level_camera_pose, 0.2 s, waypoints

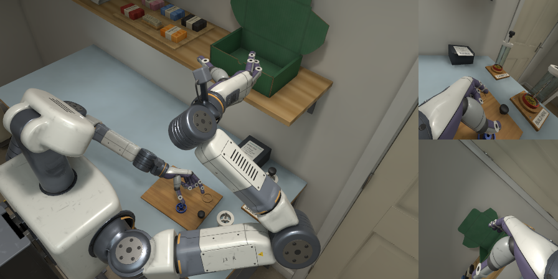R 56 444 653, -16 0 99, 99 2 16, 96, tips 15 -12 123, 21 106 124, 4 106 125, -13 107 122, -28 104 102. L -27 1090 709, 43 61 -66, -84 0 -55, 47, tips 15 -4 125, 15 -89 126, 7 -43 75, -10 -40 66, -21 -39 60. Camera 1160, 2 74 67, 100 -3 0
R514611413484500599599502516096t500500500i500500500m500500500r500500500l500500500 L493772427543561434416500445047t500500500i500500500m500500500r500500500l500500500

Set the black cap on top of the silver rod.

L496776422543561434416500445031t500489500i500511500r500500499
